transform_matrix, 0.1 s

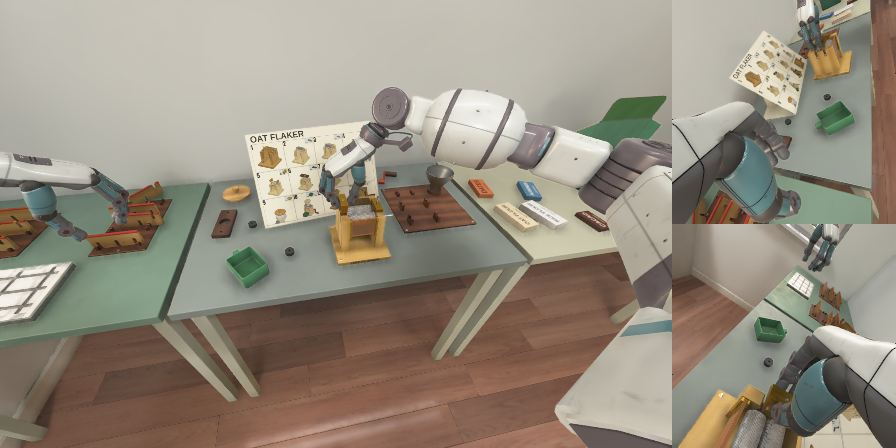R 682 -341 160, 0 0 -100, 35 94 0, 15, tips 21 39 153, 30 75 154, 5 75 154. L 791 182 224, 0 0 -100, -33 95 0, 48, tips 21 -24 153, 30 -92 155, 6 -92 154. Base. Head -30 41. Camera 211 -43 564, 65 -38 -66, -51 -86 0
right matrix: -0.935 0.354 -0.001 0.682 0.354 0.935 0.000 -0.341 0.001 -0.001 -1.000 0.160; gripper: 0.015; thumb: 0.021 0.039 0.153; index: 0.030 0.075 0.154; middle: 0.005 0.075 0.154
left matrix: -0.945 -0.327 -0.002 0.791 -0.327 0.945 0.000 0.182 0.002 0.001 -1.000 0.224; gripper: 0.048; thumb: 0.021 -0.024 0.153; index: 0.030 -0.092 0.155; middle: 0.006 -0.092 0.154
base: 0.000 0.000 0.000
head: -0.531 0.722

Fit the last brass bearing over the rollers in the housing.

right matrix: -0.935 0.354 -0.001 0.682 0.354 0.935 -0.001 -0.341 0.000 -0.001 -1.000 0.149; gripper: 0.001; thumb: 0.023 0.052 0.149; index: 0.029 0.066 0.152; middle: 0.006 0.072 0.152
left middle: 0.006 -0.091 0.154
